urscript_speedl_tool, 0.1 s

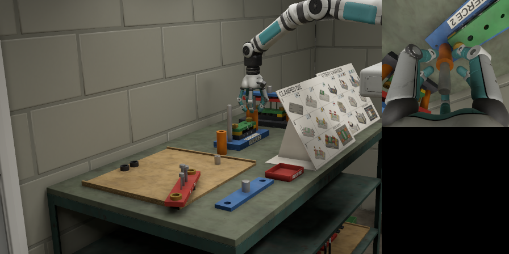R 253 421 2049, 0 100 0, -81 0 59, 52, tips 0 -34 146, 32 -10 146, 20 27 147, -20 27 146, -32 -11 146. Base. Camera 544, -1 23 97, 100 4 0

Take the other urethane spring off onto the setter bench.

speedl(in_tool([0.006, 0.005, 0.043, 0.00, 0.00, 0.00]), a=5)
rq_move(172)
set_thumb([0.000, 0.000, 0.000])
set_index([0.000, 0.000, 0.000])
set_middle([0.000, 0.000, 0.000])
set_ring([0.000, 0.000, 0.000])
set_little([0.000, 0.000, 0.000])
set_base([0.000, 0.000, 0.00])
